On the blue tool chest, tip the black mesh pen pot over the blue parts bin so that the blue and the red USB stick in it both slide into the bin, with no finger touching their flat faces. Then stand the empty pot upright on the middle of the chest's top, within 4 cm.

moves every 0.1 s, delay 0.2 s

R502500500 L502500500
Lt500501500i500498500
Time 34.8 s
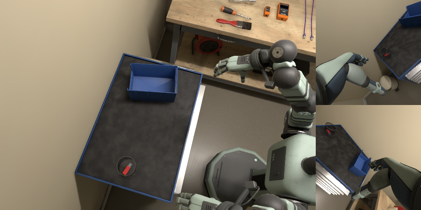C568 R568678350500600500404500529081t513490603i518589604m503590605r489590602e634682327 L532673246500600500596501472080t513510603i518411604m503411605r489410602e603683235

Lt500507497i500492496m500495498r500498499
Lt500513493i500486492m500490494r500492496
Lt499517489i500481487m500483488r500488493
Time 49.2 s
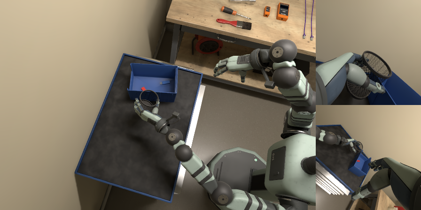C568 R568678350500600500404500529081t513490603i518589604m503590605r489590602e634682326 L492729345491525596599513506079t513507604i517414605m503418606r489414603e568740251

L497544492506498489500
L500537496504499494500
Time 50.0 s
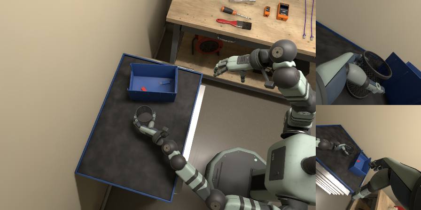C568 R568678350500600500404500529081t513490603i518589604m503590605r489590602e634681326 L489756340490515598599488511078t512508604i518415605m504418606r489414603e566758244

hold
L501501500t500482503i500506501m499510500r500503501
Lt500494501i500502500m500504500r500501500
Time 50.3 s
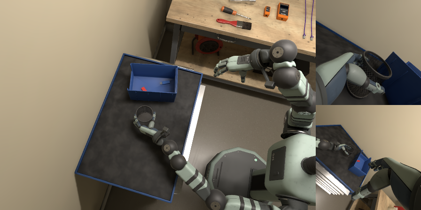C568 R568678350500600500404500529081t513490603i518589604m503590605r489590602e634681326 L489756340490515598599489511078t512508604i518415605m504418606r490414602e566759244

L501502499t500501500i500499500m500499500r500499500
hold
Lt499500500i500499500r500499500
Li499500500m500499500r500499500
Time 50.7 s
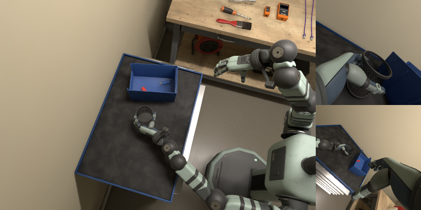C568 R568678350500600500404500529081t513490603i518589604m503590605r489590602e634682326 L489756340490515598599489511080t513509603i518415605m504417606r490413602e566759244

L501500500t499500500i499498500m500497500r500497499
Lt499503499i499494498m500492499r500493497
L502498497t499507495i499491495m500490496r500490495
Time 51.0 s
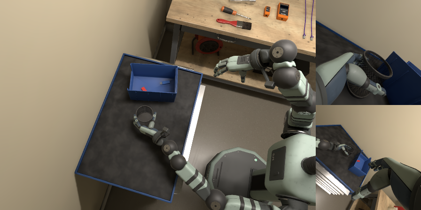C568 R568678350500600500404500529081t513490603i518589604m503590605r489590602e634682326 L489756340490516598599489511080t513512603i518412604m504415606r490412602e566759244

L502496494t498509494i499489493m500489494r500490494
L502488488t498507495i500490493m500490494r500491494
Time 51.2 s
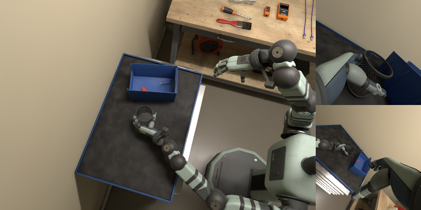C568 R568678350500600500404500529081t513490603i518589604m503590605r489590602e634682326 L489756340490516598599488511080t513513602i518409604m504412606r490409601e566759244

L503478483t500503498i501492495r500496497
L504462478t501501499i501496497r500499500
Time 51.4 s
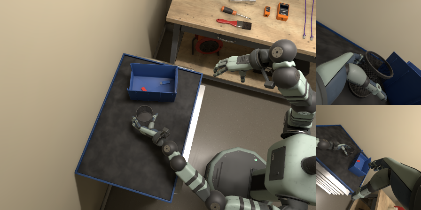C568 R568678350500600500404500529081t513490603i518589604m503590605r489590602e634682326 L489756339491516598599488511080t511520598i517403601m504404601r490401597e566759243

L503448476t502500499i500498497r500501501
L503441476t501500500
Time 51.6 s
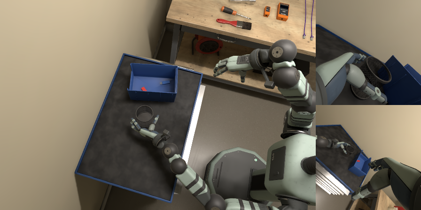C568 R568678350500600500404500529081t513490603i518589604m503590605r489590602e634682326 L490750335490516598599488512080t511522597i518400599m504399599r490398594e565758240

L503442477i500500499
L504450481e501466493
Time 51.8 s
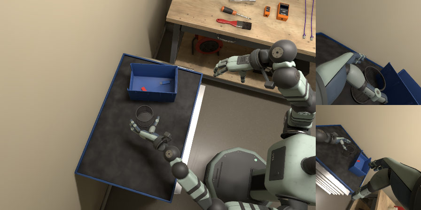C568 R568678350500600500404500529081t513490603i518589604m503590605r489590602e634681326 L490738329490515598599488512080t512522597i518399598m504399599r490398595e564752236

L503462484e502469493
L502480491i500501500e502481496
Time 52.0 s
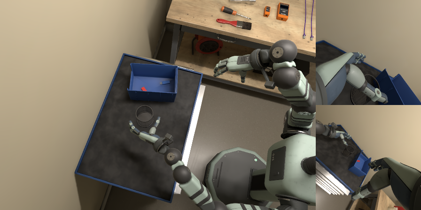C568 R568678350500600500404500529081t513490603i518589604m503590605r489590602e634681326 L491726325490515598599488512080t512522597i518399597m504399599r490398595e564745233

L501492496
hold
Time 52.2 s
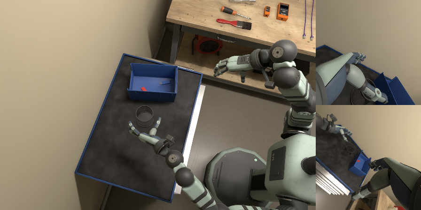C568 R568678350500600500404500529081t513490603i518589604m503590605r489590602e634682326 L491719322490516598599488512080t512522597i518399598m504399599r490399595e564738231

hold
hold
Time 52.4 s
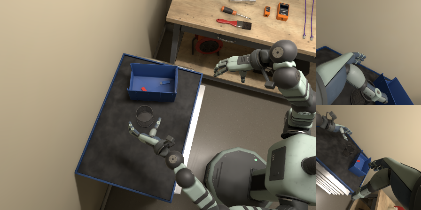C568 R568678350500600500404500529081t513490603i518589604m503590605r489590602e634681326 L491719321490516598599488512080t512522597i518400597m504399599r490399595e564736231

hold
L502499501
L502500502
hold
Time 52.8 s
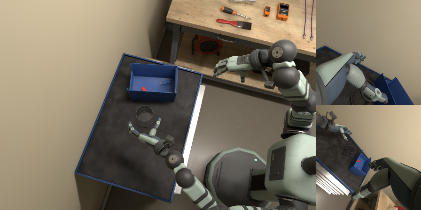C568 R568678350500600500404500529081t513490603i518589604m503590605r489590602e634681326 L491719321490516598599488512080t512522597i518400597m504399599r490399595e564737231

hold
hold
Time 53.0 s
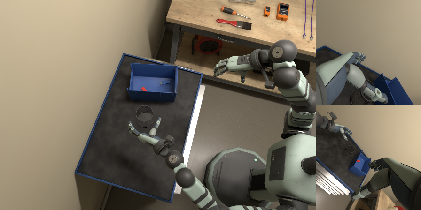C568 R568678350500600500404500529081t513490603i518589604m503590605r489590602e634681326 L491719322490516598599488512080t512522597i518400597m504399599r490399595e564736231

hold
hold
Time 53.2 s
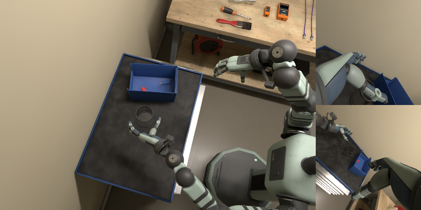C568 R568678350500600500404500529081t513490603i518589604m503590605r489590602e634681326 L491719322490516598599488512080t512522597i518400597m504399599r490399595e564737231

hold
hold
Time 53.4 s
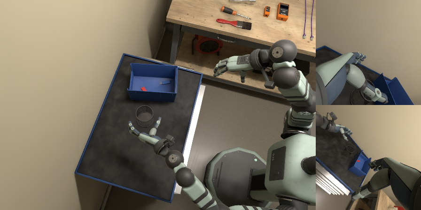C568 R568678350500600500404500529081t513490603i518589604m503590605r489590602e634681326 L491719322490516598599488512080t512522597i518400597m504399599r490399595e564737231

hold
hold
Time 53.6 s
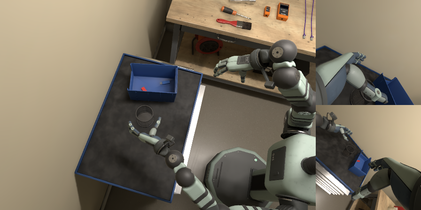C568 R568678350500600500404500529081t513490603i518589604m503590605r489590602e634681326 L491719322490516598599488512080t512522597i518400597m504399599r490399595e564737231

hold
hold
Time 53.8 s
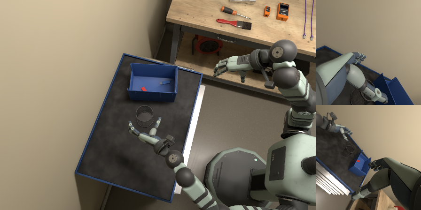C568 R568678350500600500404500529081t513490603i518589604m503590605r489590602e634681326 L491719322490516598599488512080t512522597i518400597m504399599r490399595e564737231

done
